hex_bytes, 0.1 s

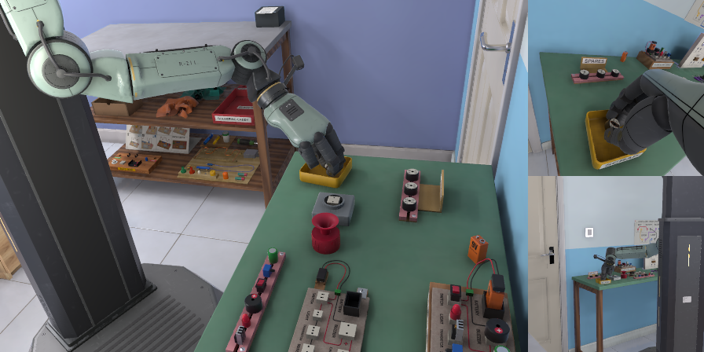R 83 500 815, 34 94 4, 45 -12 -89, 14, tips 20 40 148, 30 72 150, 9 72 150, -14 51 68. Base. Camera 529, -5 53 84, 100 10 0

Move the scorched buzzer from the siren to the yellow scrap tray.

800800800800800800FFF7F370D85A80D88D83380D880840800800800800800800
